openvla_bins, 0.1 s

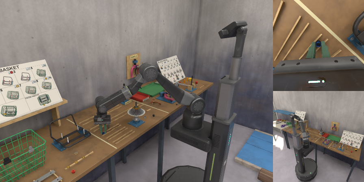R -230 283 1408, 1 93 38, -100 4 -6, 16. Base. Camera 812, -1 -93 -38

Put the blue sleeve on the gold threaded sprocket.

128 125 128 128 128 128 19 128 128 128
